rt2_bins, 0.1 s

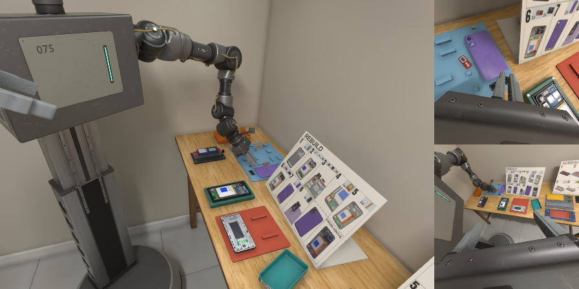R 368 -168 590, 10 81 -57, 99 -14 -3, 110. L 353 566 80, 64 20 -75, 30 -95 0, 8. Base. Camera 805 -266 719, -54 67 -51, 77 64 2

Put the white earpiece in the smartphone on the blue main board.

0 128 128 128 128 128 128 0 130 120 128 129 129 113 243 128 128 128
